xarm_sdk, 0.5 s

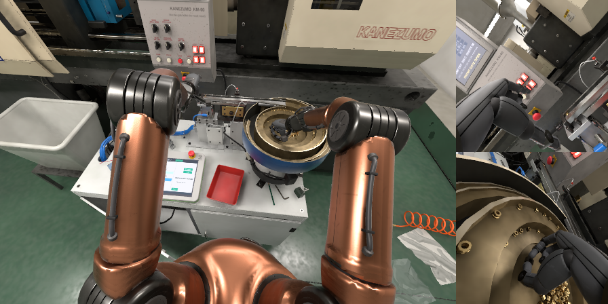R 634 -139 276, 3 0 -100, 80 60 2, 4, tips 15 26 90, 16 49 91, 5 37 55, -9 35 49. L 718 207 437, 57 1 -82, -82 0 -57, 61, tips 12 11 103, 13 -89 104, 5 -36 62, -8 -34 55. Camera 55 9 890, 60 7 -79, 11 -99 0
right.set_servo_cartesian([633.9, -139.2, 275.9, 178.6, 0.8, 126.5])
right.set_gripper_position(43)
right.move_thumb(14.9, 26.1, 89.9)
right.move_index(15.7, 48.7, 91.3)
right.move_middle(5.1, 36.8, 55.1)
right.move_ring(-8.5, 34.9, 48.6)
left.set_servo_cartesian([717.6, 207.4, 437.3, -145.1, 0.3, -89.9])
left.set_gripper_position(646)
left.move_thumb(12.2, 11.1, 102.8)
left.move_index(13.0, -89.2, 103.8)
left.move_middle(5.0, -36.3, 62.5)
left.move_ring(-8.4, -33.7, 55.3)

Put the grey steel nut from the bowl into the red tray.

right.set_servo_cartesian([623.3, -127.2, 343.9, 165.9, 0.5, 129.0])
right.set_gripper_position(0)
right.move_thumb(15.6, 29.9, 88.5)
right.move_index(16.2, 45.1, 89.6)
right.move_middle(5.1, 36.9, 55.0)
right.move_ring(-8.5, 34.9, 48.5)
left.set_servo_cartesian([717.2, 207.3, 437.6, -145.0, 0.3, -89.9])
left.set_gripper_position(643)
left.move_thumb(12.3, 11.0, 102.8)
left.move_index(13.0, -89.4, 103.9)
left.move_middle(5.0, -36.4, 61.9)
left.move_ring(-8.4, -33.7, 55.4)
